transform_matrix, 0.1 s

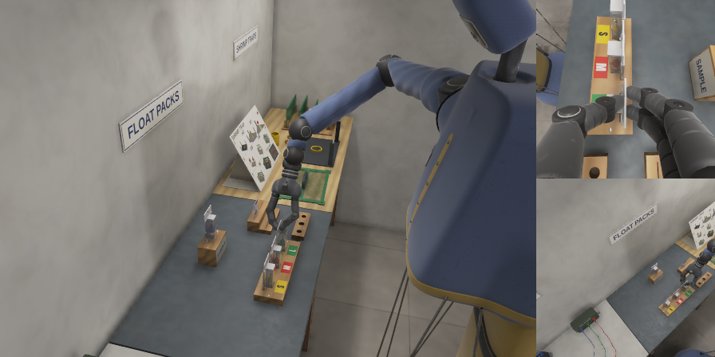R 584 -317 132, 4 53 -85, 100 -2 3, 0, tips 0 -12 176, 15 8 178, -15 8 178. Base. Camera 288 994 1103, 22 -84 -50, -96 -27 3
matrix: 0.001 0.999 0.038 0.584 0.846 -0.022 0.533 -0.317 0.534 0.032 -0.845 0.132; gripper: 0.000; thumb: 0.000 -0.012 0.176; index: 0.015 0.008 0.178; middle: -0.015 0.008 0.178
base: 0.000 0.000 0.000

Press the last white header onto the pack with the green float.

matrix: 0.003 0.999 0.037 0.583 0.847 -0.022 0.532 -0.317 0.532 0.030 -0.846 0.121; thumb: 0.000 -0.006 0.174; index: 0.015 0.003 0.176; middle: -0.015 0.004 0.177
